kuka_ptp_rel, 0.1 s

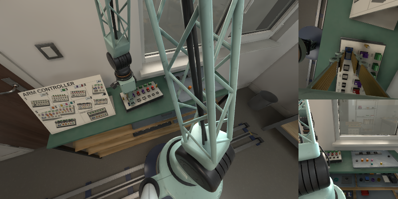R joints -22 26 138 0 17 -76, 485 185 893, -1 -1 -100, 99 15 -1, 25. Torso joints 76. Base. Camera 50 188 1495, 55 -18 -82, -31 -95 0

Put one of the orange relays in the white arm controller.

PTP_REL {A1 1.16, A2 -1.73, A3 -0.51, A4 0.10, A5 2.37, A6 0.74}
GRIP(31.9)
